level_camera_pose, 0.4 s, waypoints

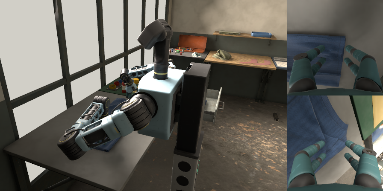R -43 697 1531, 34 91 23, 76 -41 51, 49, tips 19 -33 131, 19 33 131, -19 33 131, -19 -33 131. L -195 706 1009, 2 100 5, -33 5 -94, 49, tips 19 33 131, 19 -33 131, -19 -33 131, -19 33 131. Base. Camera 1512, 1 40 91, 100 -3 0
R489674633534591523576459551049t500500500i500500500m500500500r500500500 L451677502502600505467505406049t500500500i500500500m500500500r500500500 B500500500

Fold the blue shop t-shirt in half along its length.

R489668633517598512581479555050 L451677502502600505467505406050t500500501r500501500
